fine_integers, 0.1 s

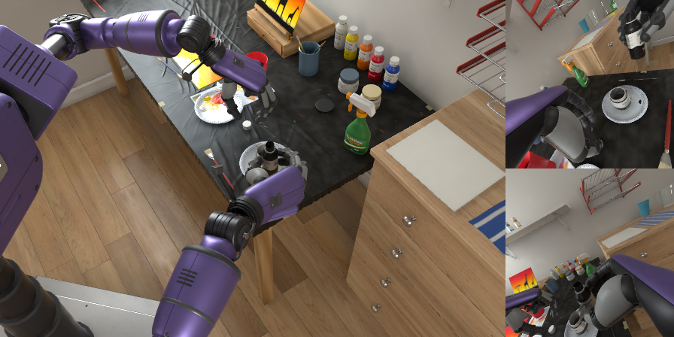R 669 463 204, -33 82 -47, 93 38 0, 39, tips 26 49 217, 41 113 219, 11 114 219, -17 75 98, -39 73 89. L 535 732 81, 2 -5 -100, -100 -10 -1, 47, tips 26 -45 218, 42 -118 219, 11 -118 219, -17 -70 116, -37 -68 104. Camera 865 -407 1339, -17 58 -80, 97 22 -5
66941,46273,20353,-11948,-17807,-7195,3871,2604,4880,21742,4121,11306,21928,1138,11436,21901,-1736,7531,9802,-3852,7337,8926,53533,73226,8148,23062,-20915,788,4656,2643,-4536,21758,4152,-11796,21930,1081,-11830,21903,-1722,-7018,11556,-3691,-6838,10398

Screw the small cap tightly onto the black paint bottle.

66938,46284,20314,-11959,-17807,-7199,2372,2790,7180,21148,3961,10007,21529,1089,10356,21492,-1802,7537,9800,-3772,7332,8939,52696,74336,6444,23081,-21103,323,4845,2561,-4446,21735,4154,-11971,21932,1154,-11912,21880,-1822,-7018,11556,-3641,-6839,10422
